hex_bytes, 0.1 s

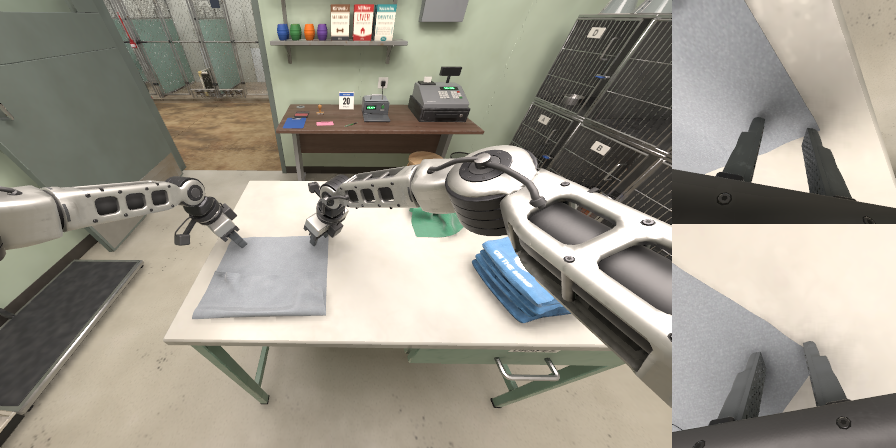R -49 477 456, -25 94 24, 69 0 73, 37. L -286 478 449, 20 96 22, -72 0 69, 37. Base. Head 0 43. Camera 1333, 0 68 73, 100 0 0

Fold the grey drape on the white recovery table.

7FF7F180A80E7F2804BC97FC7EE8037FB7FB800BCE800800800800800
